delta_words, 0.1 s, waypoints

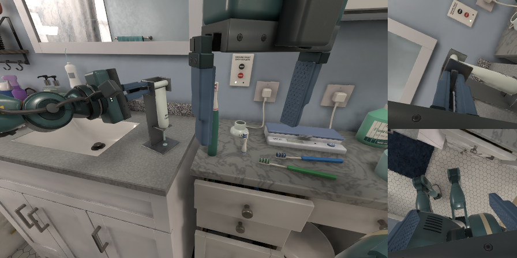R 66 77 164, 0 100 0, 94 0 35, 110. L -136 98 426, 55 -1 84, 17 98 -10, 9. Camera 306, 0 46 89, 100 0 0

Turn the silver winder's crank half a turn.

R right 0 L left 1 up 1 tipaway 7 tipleft 10 close 9
